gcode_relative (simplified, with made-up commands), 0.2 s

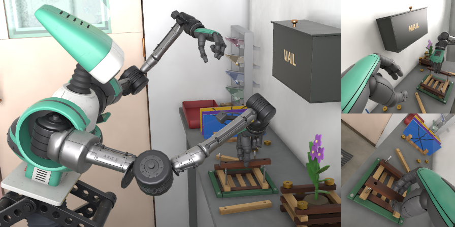R 623 -47 102, -1 0 -100, -17 99 0, 15, tips 15 33 124, 23 63 125, 6 63 125, -10 43 56, -22 41 51. L 522 315 352, 8 -57 -82, -86 37 -35, 32, tips 15 -23 125, 24 -70 126, 6 -70 126, -10 -40 66, -21 -39 60. Base. Camera 552 -1305 641, -11 95 -29, 99 10 -4

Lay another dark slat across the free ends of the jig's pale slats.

T1 G91 G1 X0.2 Y0.0 Z-4.1 A-0.1 B0.4 C0.1 S0.0
